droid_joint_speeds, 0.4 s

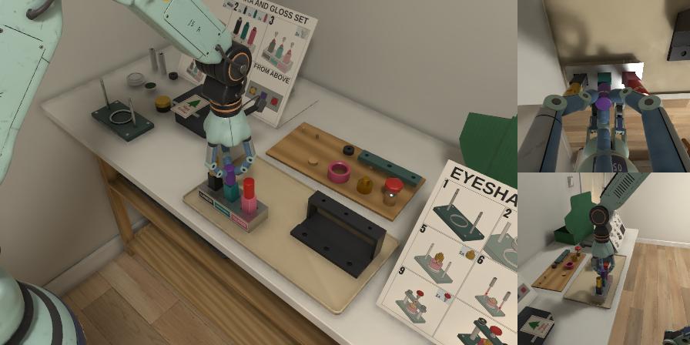R joints -7 27 106 -1 39 123, 466 55 124, 0 0 -100, -44 -90 0, 18, tips 0 -17 146, 15 8 146, -15 8 146. Torso joints 284. Base. Camera 50 -519 766, 48 55 -68, 76 -65 0

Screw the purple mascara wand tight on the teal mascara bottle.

[0.00, 0.00, 0.00, 0.01, 0.00, 1.71, 0.98, 0.000, 0.000, 0.000, 0.000, 0.000, 0.000, 0.000, 0.000, 0.000, 0.000, 0.000, 0.000, 0.000]
